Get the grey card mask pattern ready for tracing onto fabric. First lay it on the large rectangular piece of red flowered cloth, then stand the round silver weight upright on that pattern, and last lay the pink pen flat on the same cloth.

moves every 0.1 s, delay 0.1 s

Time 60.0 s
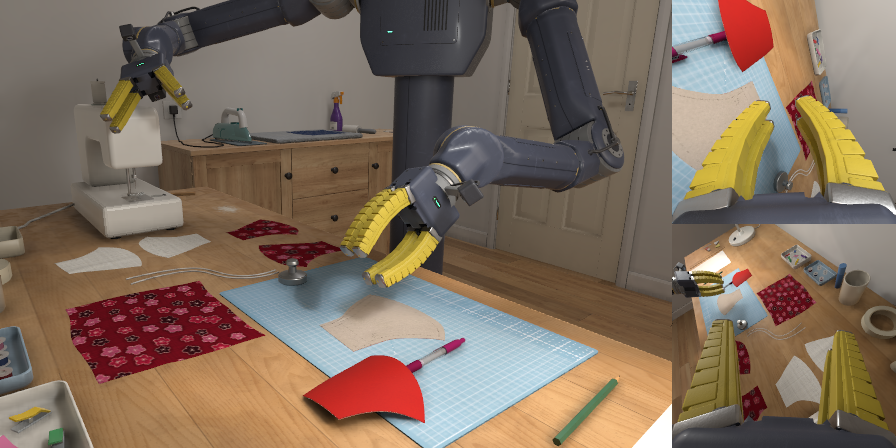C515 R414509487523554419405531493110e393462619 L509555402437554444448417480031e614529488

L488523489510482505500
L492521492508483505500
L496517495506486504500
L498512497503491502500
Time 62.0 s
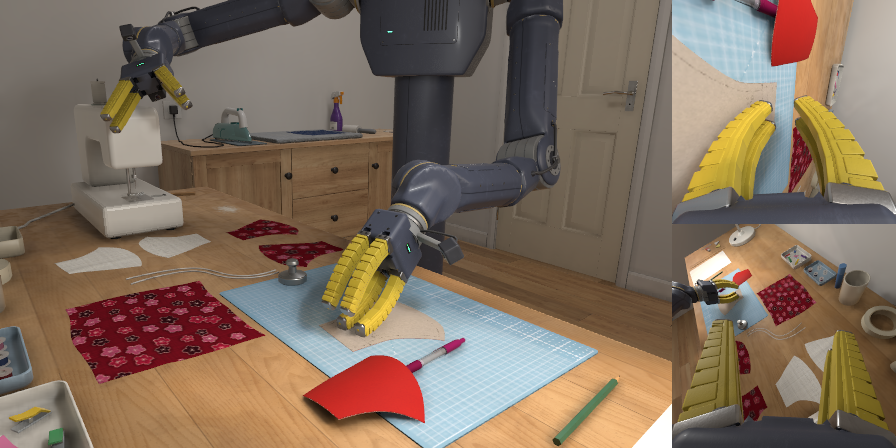C515 R414509487523554419405532493110e393462619 L505569398448557436465418456027e597534497

L519511516
L521511517
L521512517
L521512517
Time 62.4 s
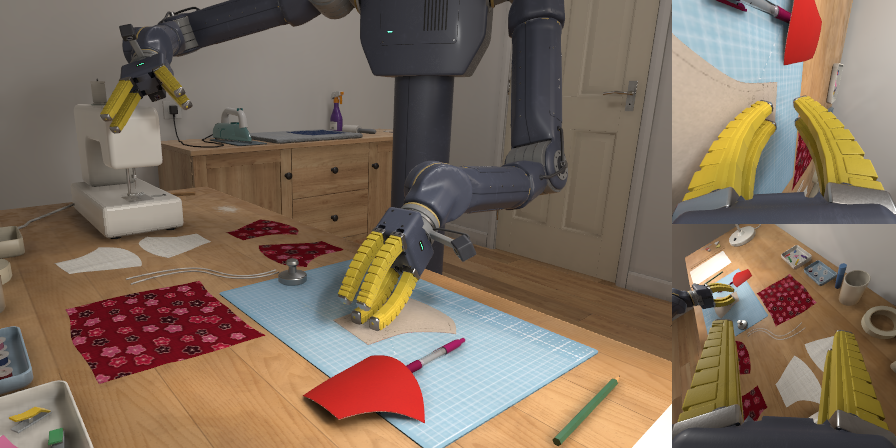C515 R414509487524554419405532493110e393462619 L511569404448556436465417456026e604538502

L522512518
L522512518
L521512518
L521512518
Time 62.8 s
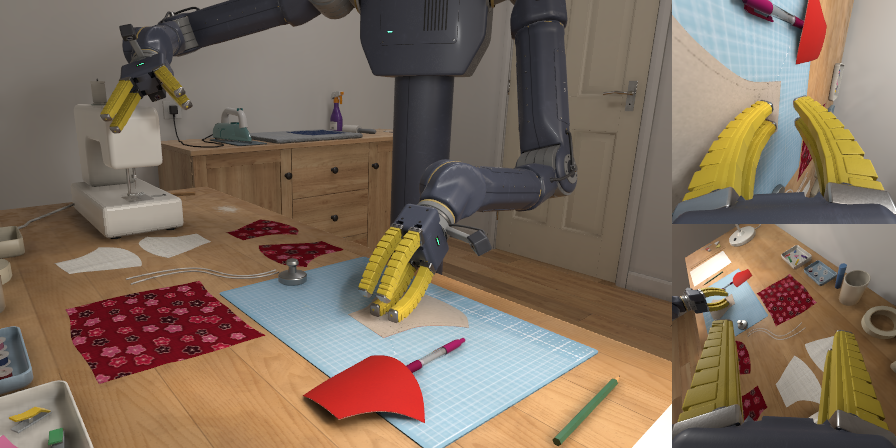C515 R414509487524554419405532493110e393462619 L518569410447555435466417457026e612540508

L522512518
L522512518
L521512518
L521511518
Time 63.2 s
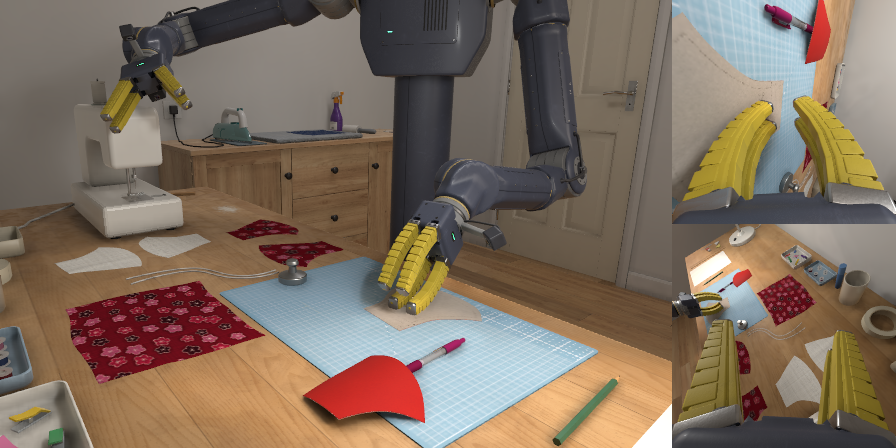C515 R414509487524554419405532493110e393462619 L525569416448555435466417457026e619542513

L521511518
L521511518
L521511518
L521511519
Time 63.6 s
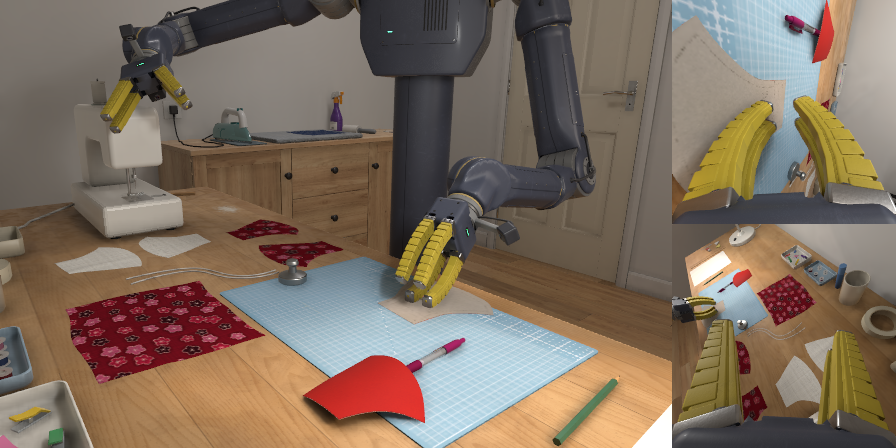C515 R414509487524554419405532493110e393462619 L532569422448555435465417457026e627543519

L521511518
L519511517
L517511514
L512510511
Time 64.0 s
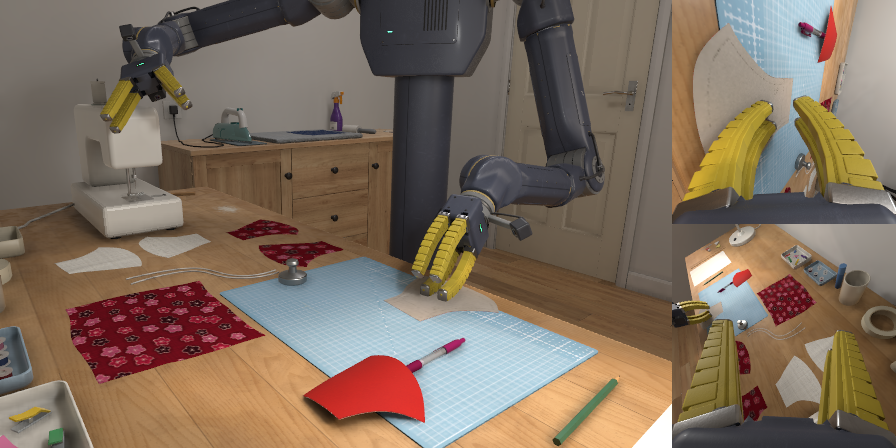C515 R414509487524554419405532493110e393462619 L538569428447555435466417457026e633543524

L508510507
hold
hold
L505511504
L509510507
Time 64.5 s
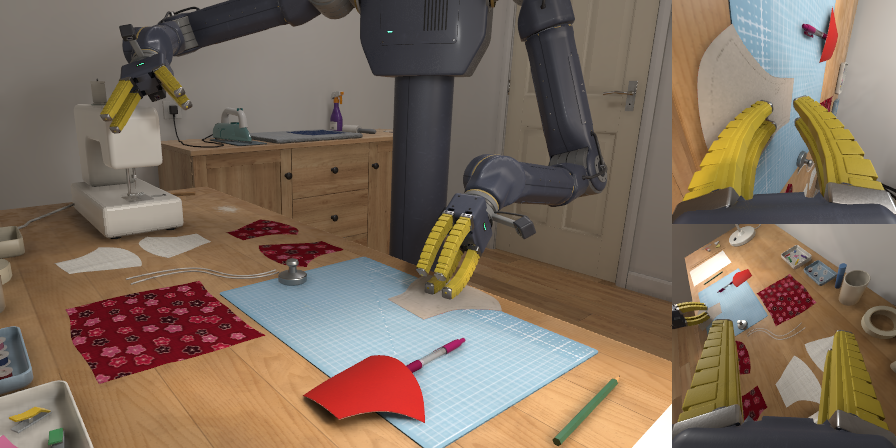C515 R414509487524554419405531493110e393462619 L539569429448555435466417457026e635542524

L513510510
L516510513
L518510513
L519510514
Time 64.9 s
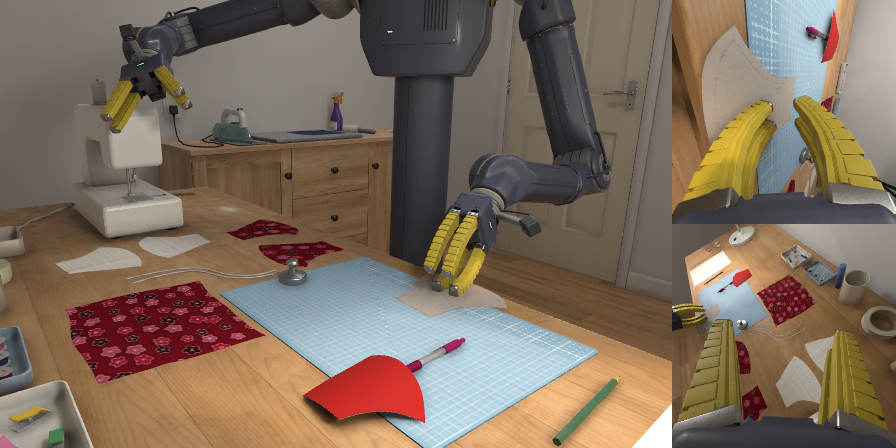C515 R414509487524554419405532493110e393462619 L544569432448555435465417457026e639542528

L518510514
L515510512
L511509509
hold
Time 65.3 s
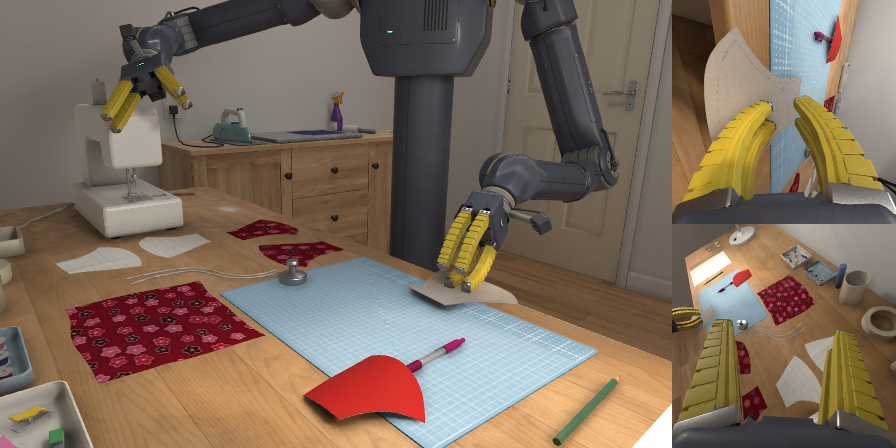C515 R414509487524554419405532493110e393462619 L549569436448556436465417456027e645541531

L504508502
hold
hold
L503497502499500500500
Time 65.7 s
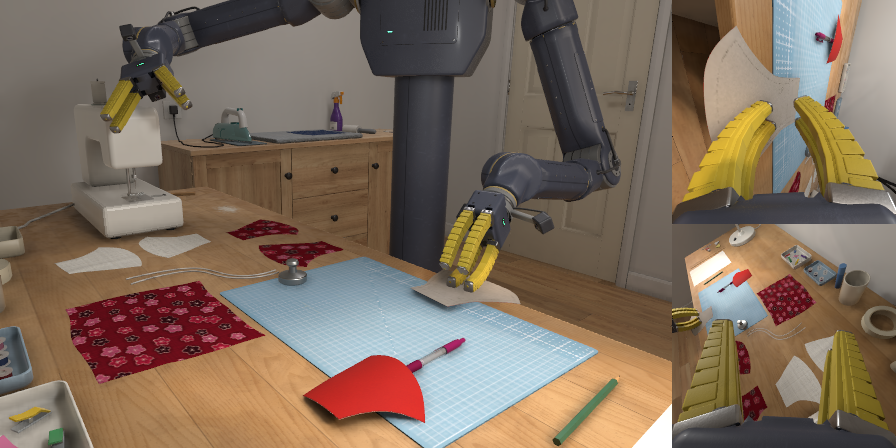C515 R414509487523554419405531493110e393461619 L550569436448556436465417456027e645541531

L507493506498500501508
L515491514496500503500
L523491521495500504500
L529495526494500505500
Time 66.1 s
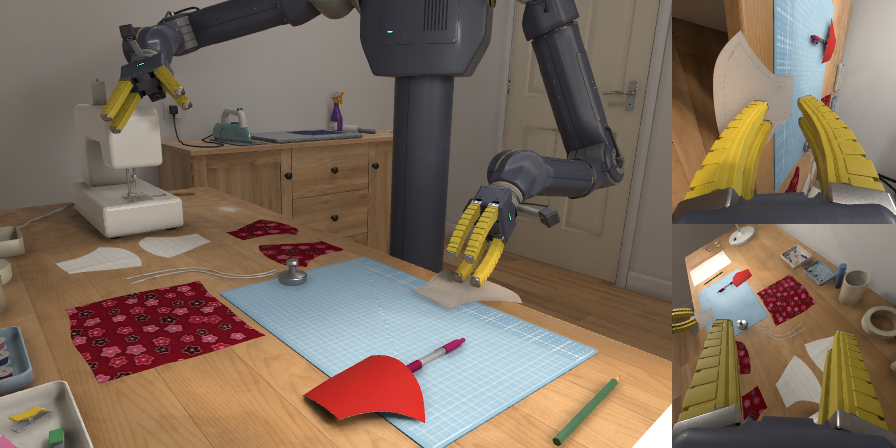C515 R414509487524554419405532493110e393461619 L556566442446551433468414460038e653539538

L530499527493500505500
L523504523494501504500
L514506515496500503500
L506504507
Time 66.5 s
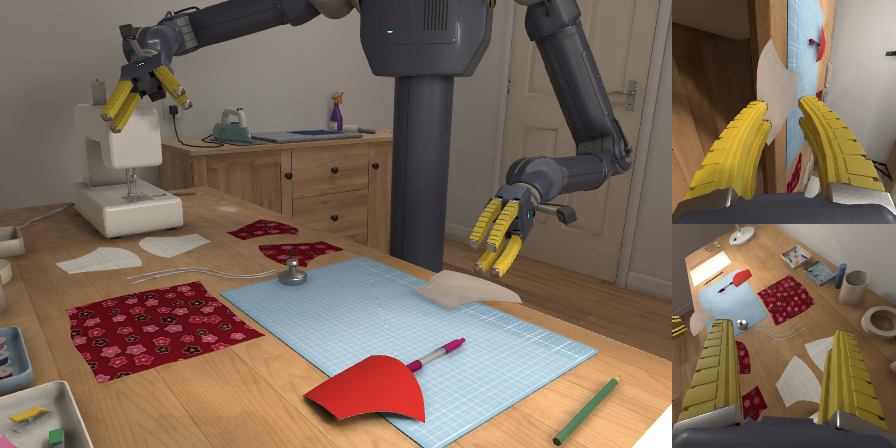C515 R414509487524554419405532493110e393461619 L565567451443543430473410467038e662535552

L502502503
hold
L500500500
L500501500
L501509501
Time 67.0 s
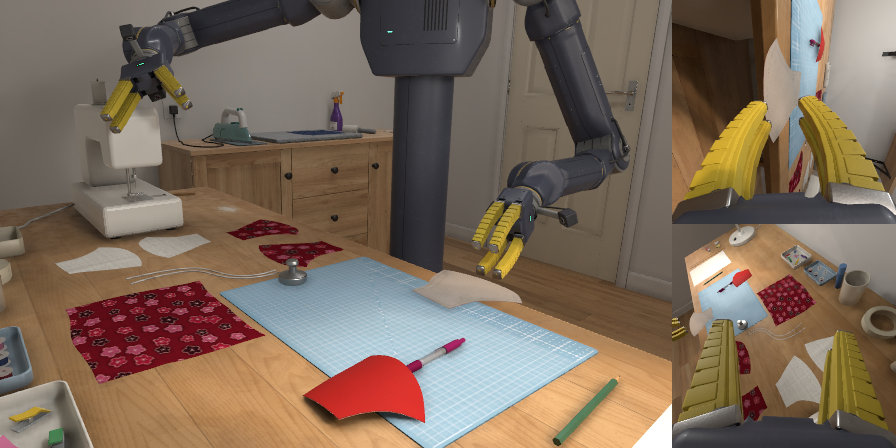C515 R414509487524554419405531493110e393462619 L566567452443542429473409467038e662535553

L502518501
L498520498
L494518492
L491510488
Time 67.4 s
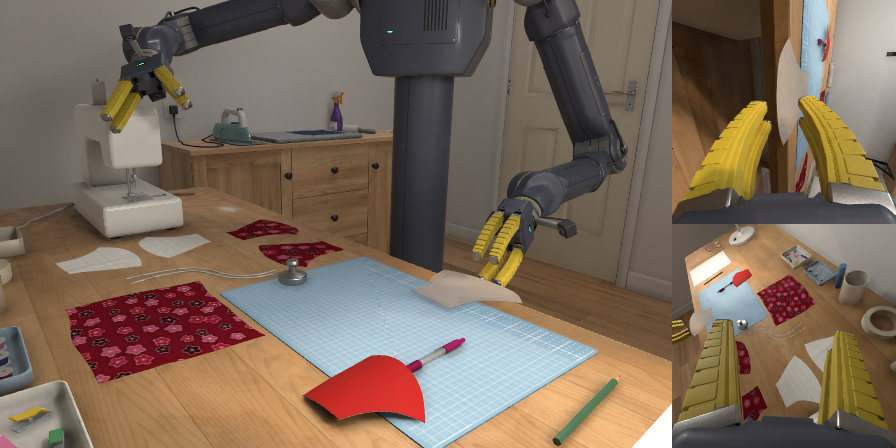C515 R414509487523554419405531493110e393462619 L566574451443542429473409467038e659537553

L491504488
L494500493
L498500498
hold
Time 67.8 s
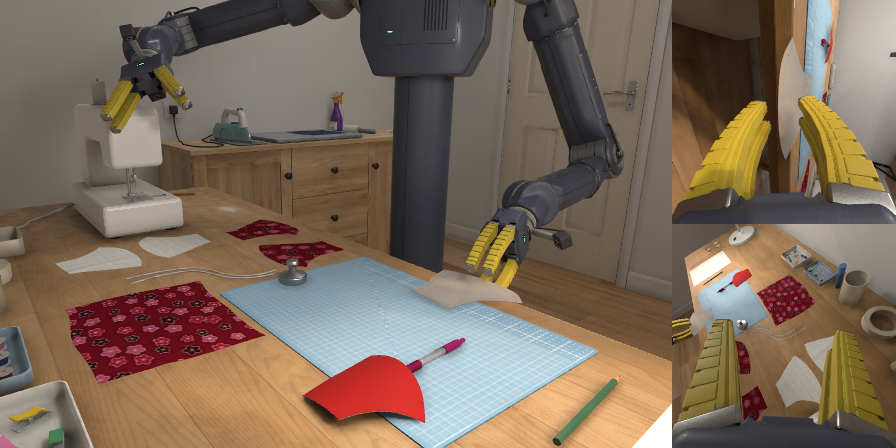C515 R414509487523554419405531493110e393462619 L563576447443542429473409467038e657538549

L500500500500500501461
hold
L500500500
Le498501501
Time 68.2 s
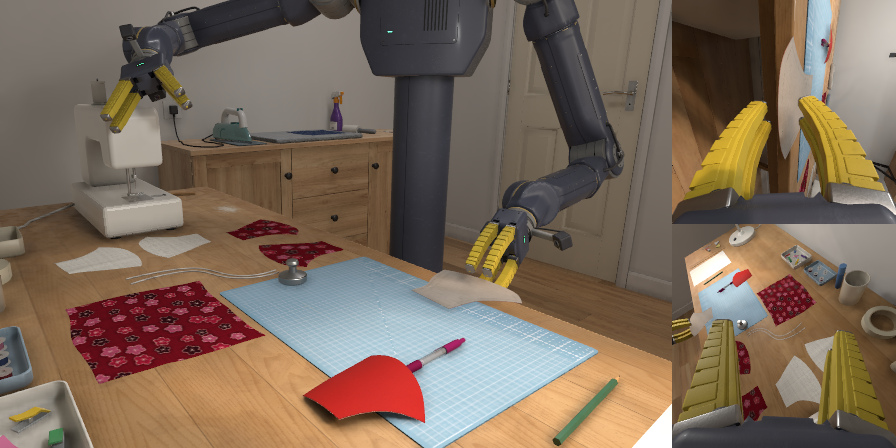C515 R414509487523554419405531493110e393462619 L563576447443542429474409467030e657538550

hold
hold
hold
hold
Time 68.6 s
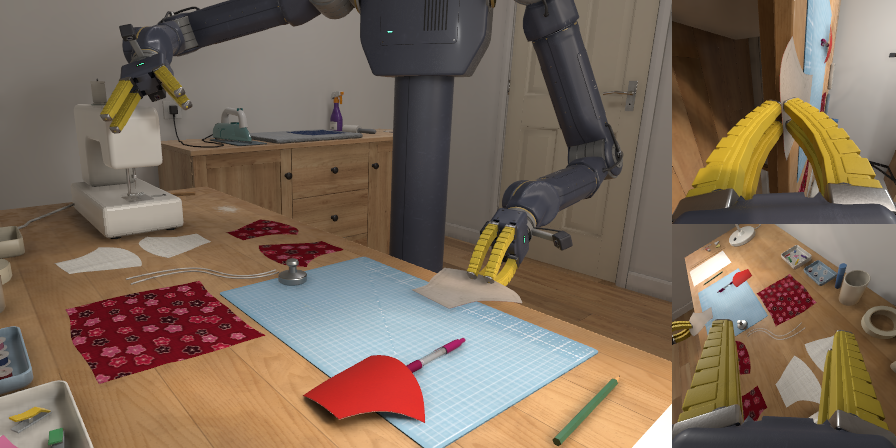C515 R414509487523554419405531493110e393462619 L562576447443542429474409467000e656538550

hold
hold
L500499500
L500491500
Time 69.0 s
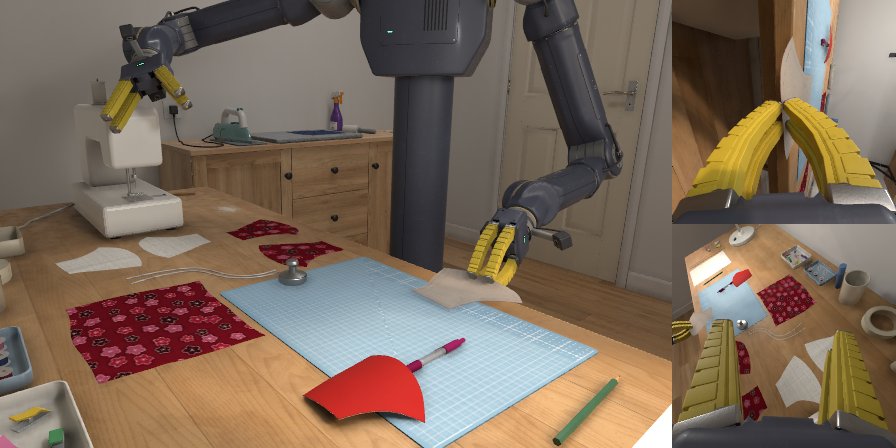C515 R414509487523554419405531493110e393462619 L563576447443542429474409467000e656538550

L500480499
L499466498
L497456497e507496489
L494452493e503498483
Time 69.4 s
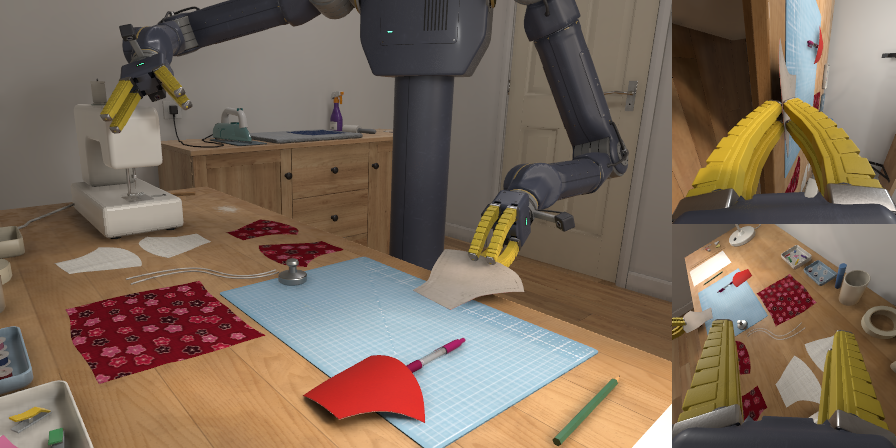C515 R414509487524554419405531493110e393462619 L562562447443542429474409467000e659537547

L491455489e498500478
L492466489e496501480
L494478492e496501485
L497489496e498500492
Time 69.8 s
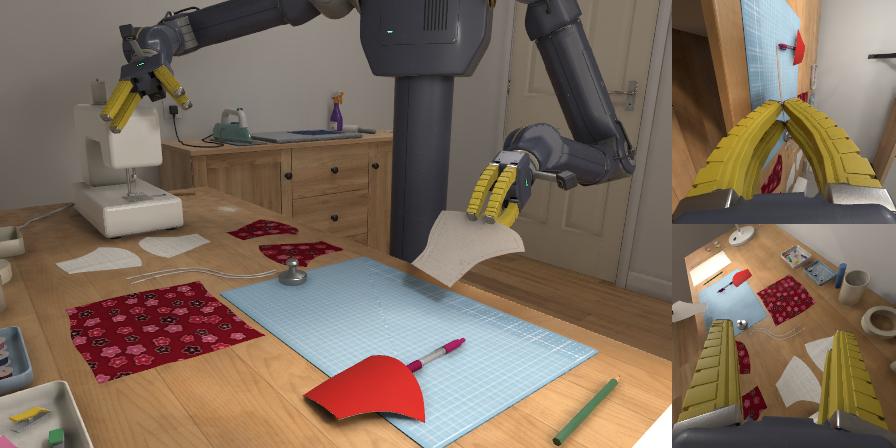C515 R414509487523554419405531493110e393462619 L559547443443542429474409467000e658537539

Le499500497
hold
L500500500
hold
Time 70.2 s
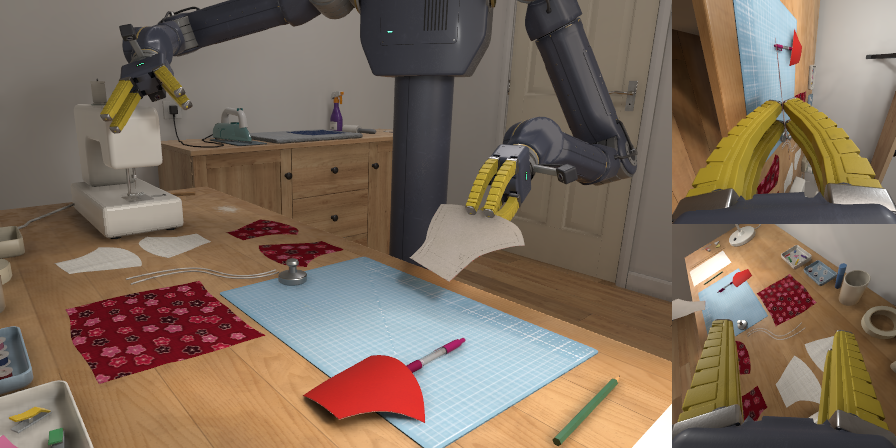C515 R414509487524554419405531493110e393462619 L559547442443542429474409467000e658537539

hold
L490498498
L479496496
L465493493
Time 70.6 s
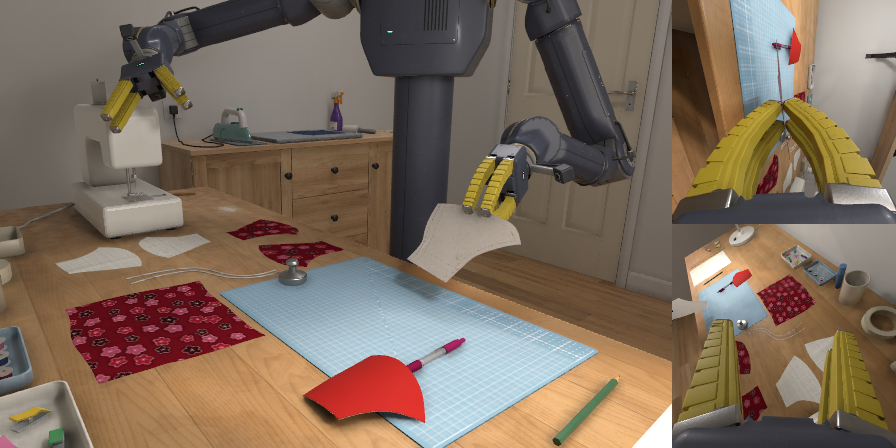C515 R414509487523554419405531493110e393462619 L554546442443542429474409467000e654538537

L455492491e452516485
L448492490e444515484
L446493490e442512485
L445495491e442509486
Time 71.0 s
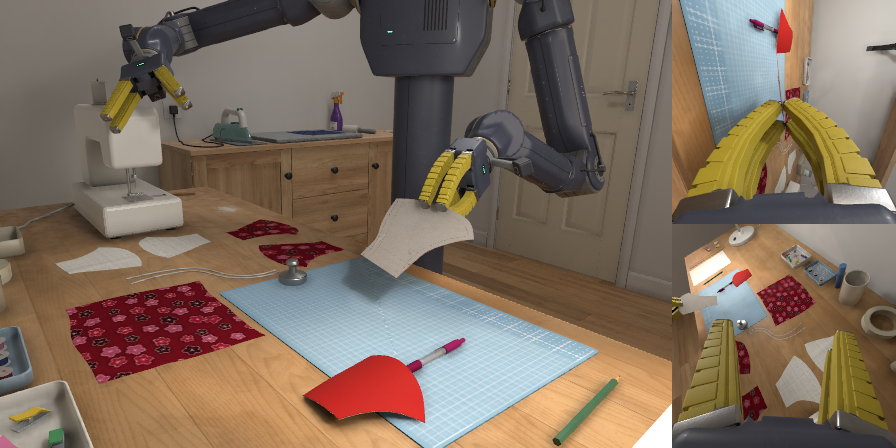C515 R414509487523554419405531493110e393462619 L533543437443542429474409467000e631545530

L445498491e444506488
L445501492e445502490
L445503492e447500491
L445504492e448497492
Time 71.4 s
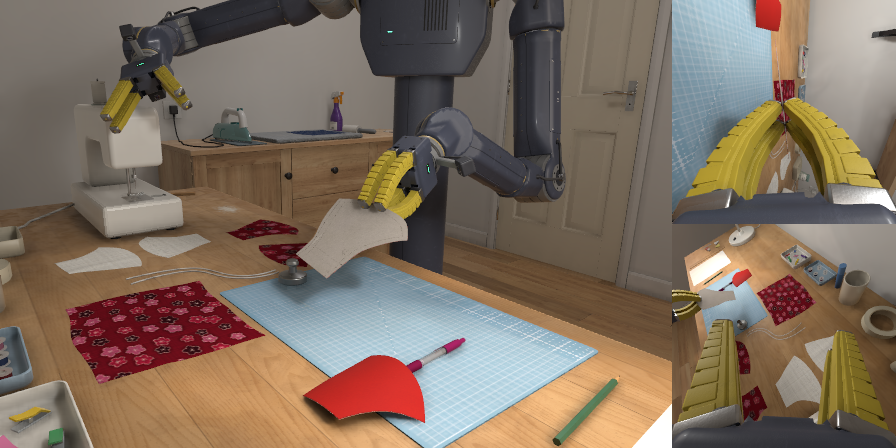C515 R414509487523554419405531494110e393462619 L509543433443542429474409467000e607546526

L446505493e450494492
L446505493e451492492
L446505492e452489491
L445505492e454486489
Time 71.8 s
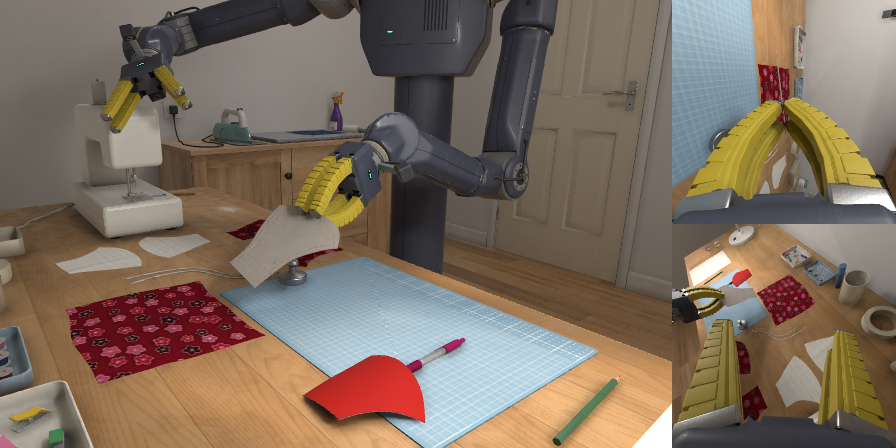C515 R414509487523554419405531494110e393462619 L486545430443542429474409467000e586542522

L445505493e462483478
L446504493e468479468
L447506492e468475466
L449513489e466472469
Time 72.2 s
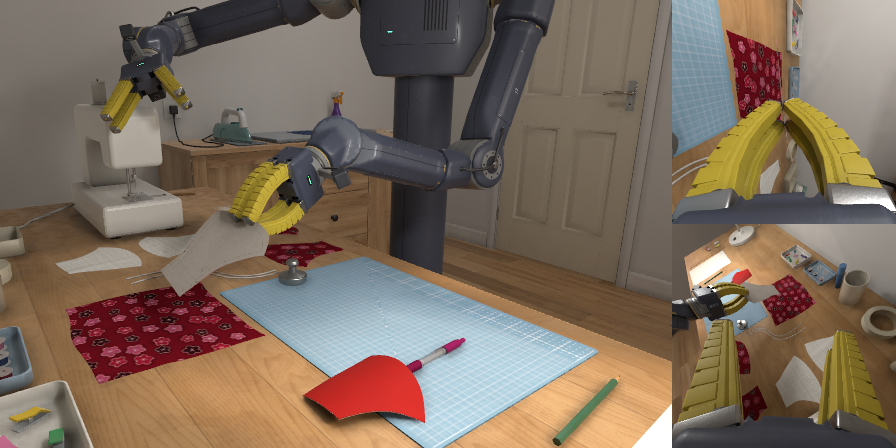C515 R414509487523554419405531494110e393462619 L462546427443542429474409467000e570533510

L455521487e467471471
L471528486e475476478
L486532489e485483485
L497531495e495491490
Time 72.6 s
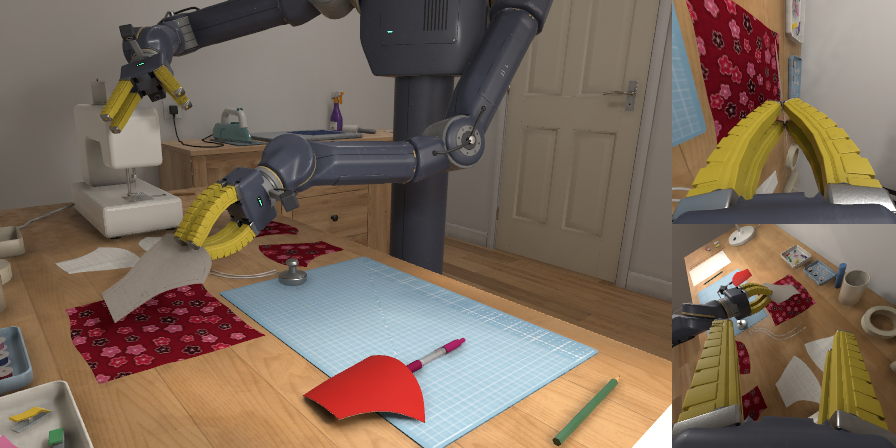C515 R414509487523554419405531493110e393462619 L447557421443541429474409468000e558523501

L503527500
L505524503
L504520504501500499514
L502510502503500498500
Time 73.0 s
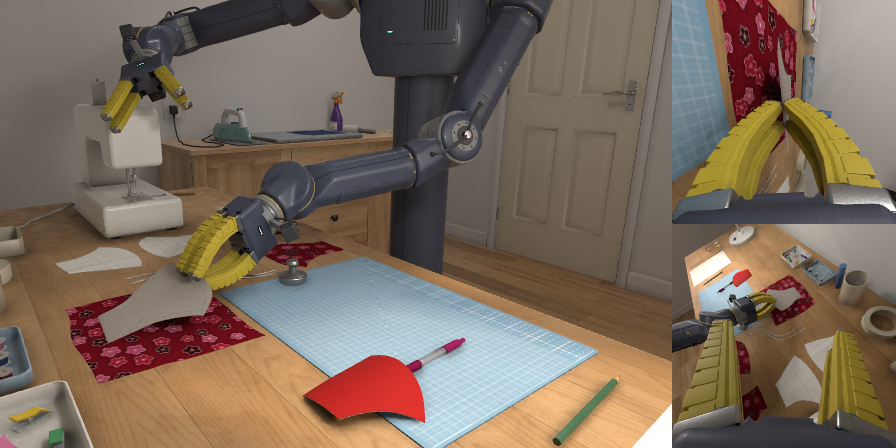C515 R414509487523554419405531493110e393462619 L448567422443542429474409467000e557523501

L502501500505500496528
L501496499506500495500
L500496500507500494532
L500495500507500495500
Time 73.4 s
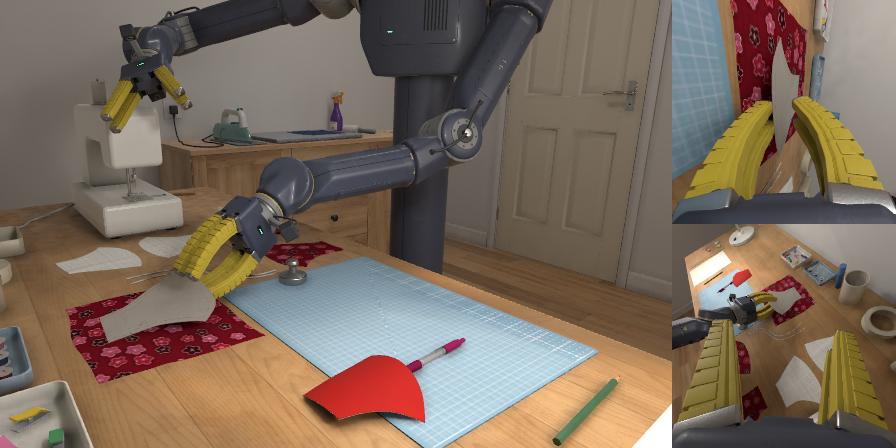C515 R414509487523554419405531493110e393462619 L449567422446551433468414460036e557521499

L500493501506500496519
L501494501503500497500
L501493502501501498517
L502494503
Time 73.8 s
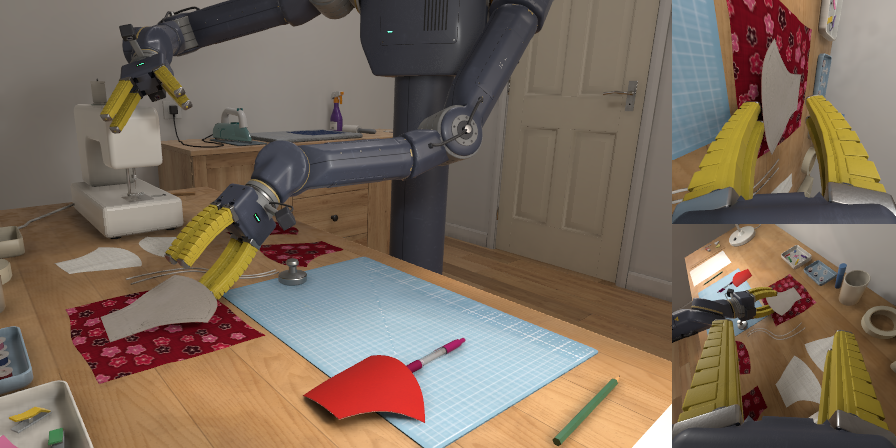C515 R414509487524554419405532493110e393462619 L449564423448557436464418456065e557520498

L503494504
L505495507
L507494509
L509494510
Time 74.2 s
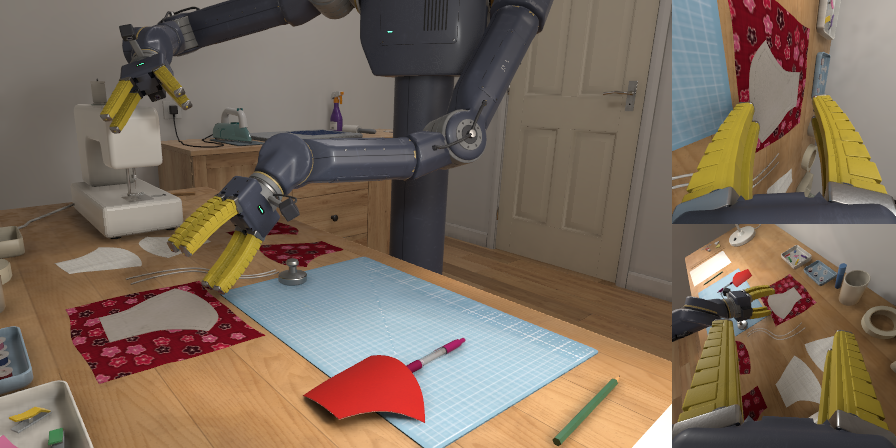C515 R414509487524554419405532493110e393462619 L451561426448557437464418456071e560523500

L510495511
L506496507
hold
hold
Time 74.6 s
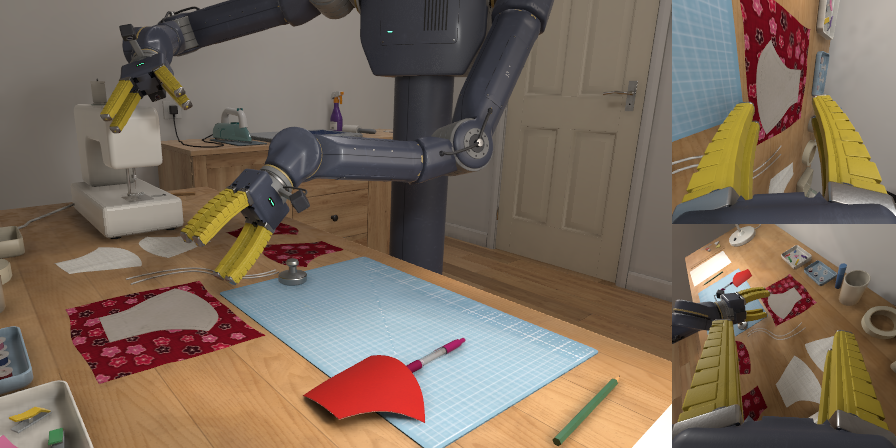C515 R414509487524554419405532493110e393462619 L454559429448557436464418456071e563526502

hold
L503495499498501499474
L507490498496504497500
L513484497494507494500
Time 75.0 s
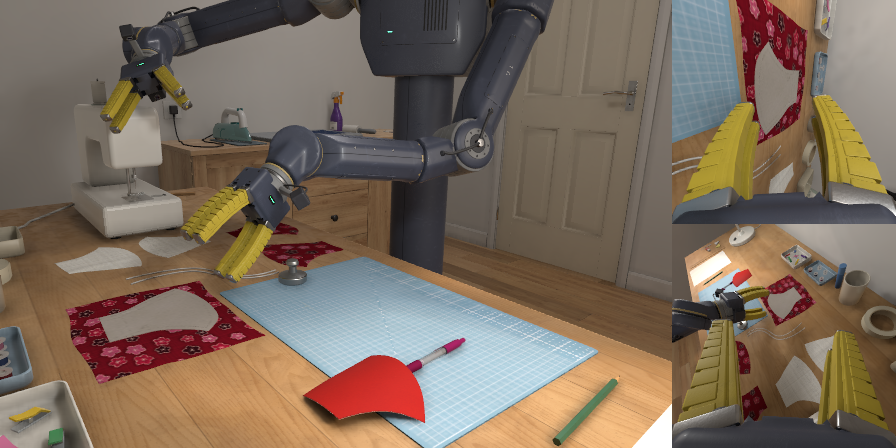C515 R414509487524554419405532493110e393462619 L455557428448557436461418459070e565527501

L516480496491509492500
L519479494490510492500
L521481492489511491476
L522486490489511491500
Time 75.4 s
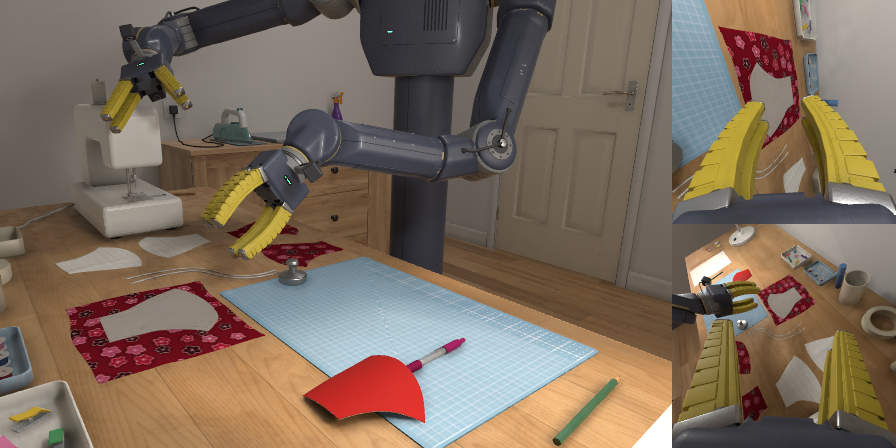C515 R414509487524554419405532493110e393462619 L463549426446554436446419478039e576527493

L523489488489511491500
L525493485489511491500
L524497485490510491500
Re499496499 L515499490493506495500
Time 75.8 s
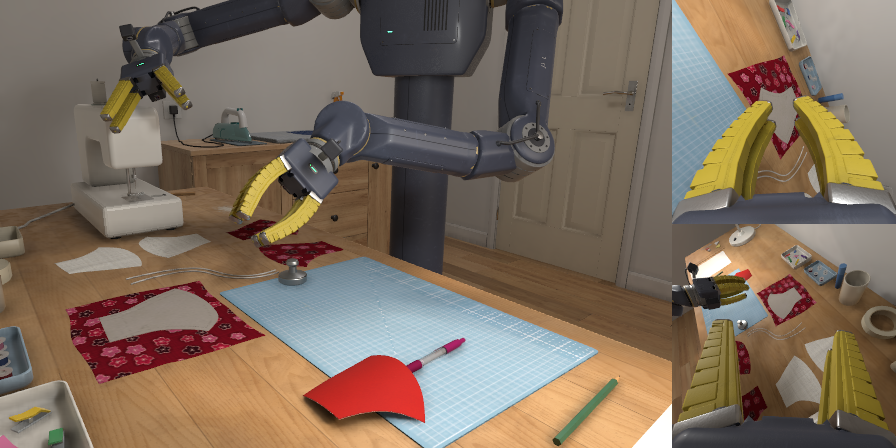C515 R414509487524554419405532493110e393462619 L474545420443551436433425500025e590524483

Re498491498 L505500496
Re497490498 L500501500500500500500
Re498491498
Re498491498
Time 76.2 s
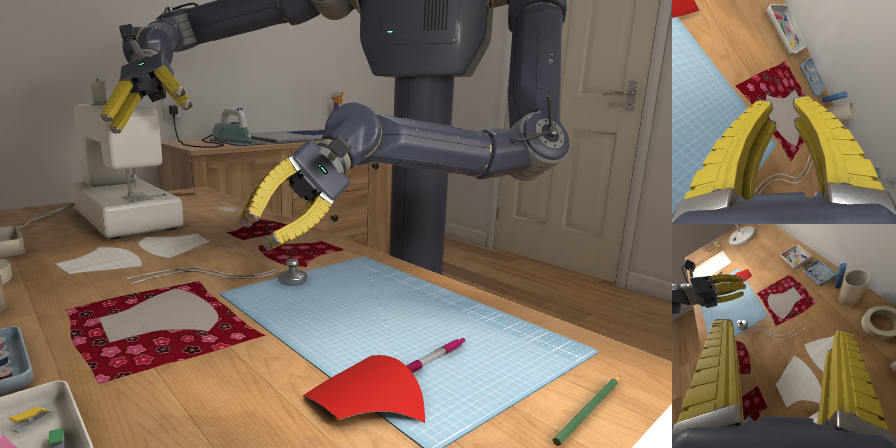C515 R414509487523554419405531493110e392458618 L475546419442550436432426503025e591523482

R500500500500500500460
R506502497498499498460e499500497 L508500495497503497500
R515505493496498496460 L520501487492507493500
R527509486493497493500 L528501481489510491500
